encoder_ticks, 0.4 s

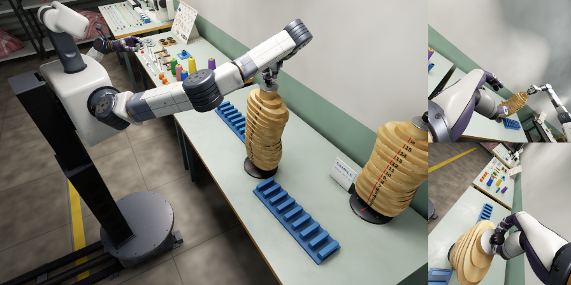R joints -57 128 64 44 139 -95 -72, 587 -459 494, 0 0 -100, 39 92 1, 26, tips 15 26 124, 24 67 125, 6 68 125, -9 40 61, -21 40 55. L joints -15 48 36 130 123 -50 42, 396 252 476, 0 -100 1, -100 0 -8, 44, tips 15 -17 125, 23 -76 126, 6 -77 125, -10 -40 66, -21 -39 59. Torso joints 687. Base. Camera -110 -998 998, 44 58 -69, 76 -65 -6
1402,3500,2777,2549,3634,970,1232,26,15,26,124,24,67,125,6,68,125,-9,40,61,-21,40,55,1883,2594,2459,3524,3446,1480,2529,44,15,-17,125,23,-76,126,6,-77,125,-10,-40,66,-21,-39,59,687,0,0,2048

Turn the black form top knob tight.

1558,3383,2675,2843,3443,1239,1735,12,17,42,120,23,60,123,6,60,122,-10,41,57,-21,40,52,1884,2594,2457,3523,3447,1480,2528,45,14,-17,125,23,-76,126,6,-77,125,-10,-40,66,-21,-39,59,687,0,0,2048
